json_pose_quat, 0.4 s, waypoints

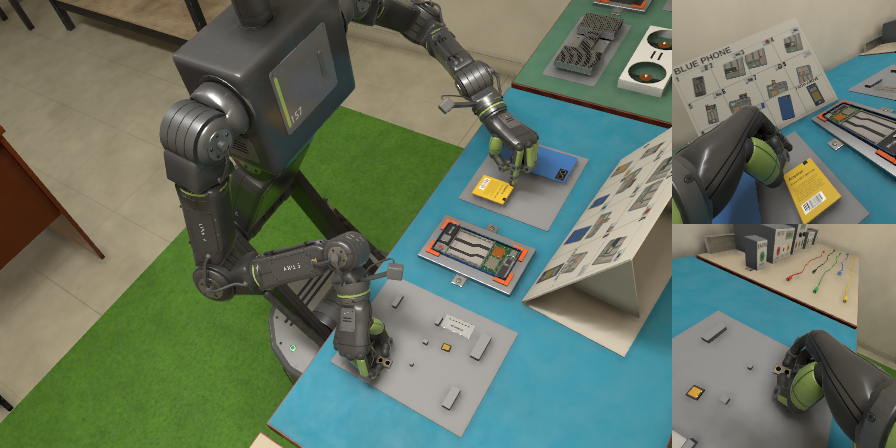R 399 -287 0, 41 6 -91, 15 -99 0, 4, tips 18 33 106, 19 59 108, 6 43 68, -10 40 60, -21 39 54. L 438 168 62, 28 -40 -87, -91 19 -37, 0, tips 21 -44 80, 18 -48 125, 6 -44 74, -10 -40 66, -22 -39 59. Base. Camera 750 -620 1010, -47 43 -77, 81 56 -18
{"right": {"position": [0.399, -0.287, 0.000], "rotation": [0.015, -0.975, -0.074, -0.210], "gripper": 0.004, "thumb": [0.018, 0.033, 0.106], "index": [0.019, 0.059, 0.108], "middle": [0.006, 0.043, 0.068], "ring": [-0.010, 0.040, 0.060], "little": [-0.021, 0.039, 0.054]}, "left": {"position": [0.438, 0.168, 0.062], "rotation": [0.013, 0.585, -0.771, 0.252], "gripper": 0.000, "thumb": [0.021, -0.044, 0.080], "index": [0.018, -0.048, 0.125], "middle": [0.006, -0.044, 0.074], "ring": [-0.010, -0.040, 0.066], "little": [-0.022, -0.039, 0.059]}, "base": [0.000, 0.000, 0.000]}

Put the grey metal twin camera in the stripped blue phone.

{"right": {"position": [0.400, -0.286, 0.014], "rotation": [0.016, -0.975, -0.077, -0.210], "gripper": 0.000, "thumb": [0.018, 0.036, 0.105], "index": [0.019, 0.055, 0.106], "middle": [0.006, 0.043, 0.066], "ring": [-0.010, 0.041, 0.058], "little": [-0.021, 0.040, 0.052]}, "left": {"rotation": [0.012, 0.586, -0.770, 0.251], "index": [0.017, -0.048, 0.124], "middle": [0.006, -0.043, 0.074], "little": [-0.022, -0.038, 0.060]}}
